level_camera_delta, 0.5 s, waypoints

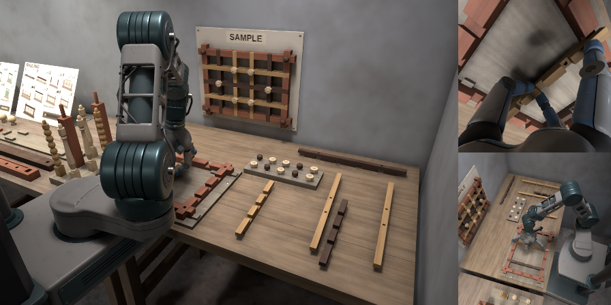R -196 564 912, -14 99 5, -87 -14 46, 9, tips 0 -14 156, 115 0 146, 0 14 156, -117 0 143. Base. Camera 1410, -1 48 87, 100 3 0

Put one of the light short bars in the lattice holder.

R506503497500500498491t500525483i493500504m500459464r507500505
